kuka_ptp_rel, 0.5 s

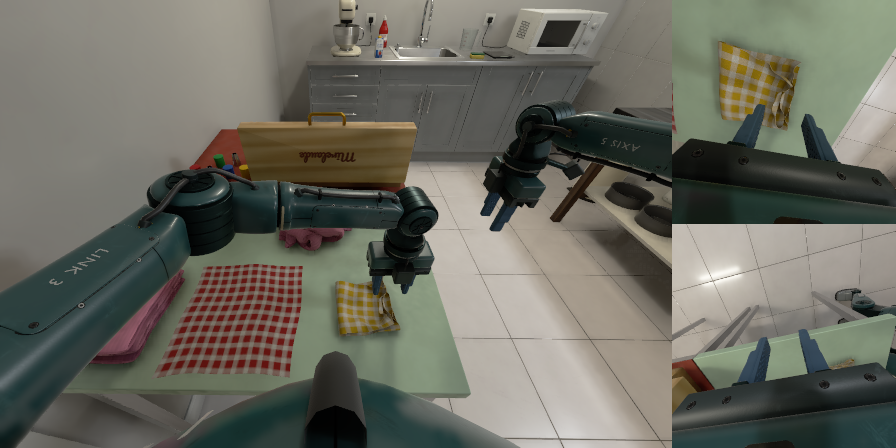R joints 98 51 -105 78 -82 83 -63, 534 -340 971, -1 1 -100, -100 1 1, 40. L joints 82 -8 -100 72 85 -80 83, 420 -114 878, 0 2 -100, 5 -100 -2, 50. Torso joints 415. Base. Head 0 43. Camera 112 0 1348, 73 0 -68, 0 -100 0

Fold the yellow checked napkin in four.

L: PTP_REL {A1 1.49, A2 3.04, A3 1.65, A4 4.26, A5 0.49, A6 -0.75, A7 0.57}
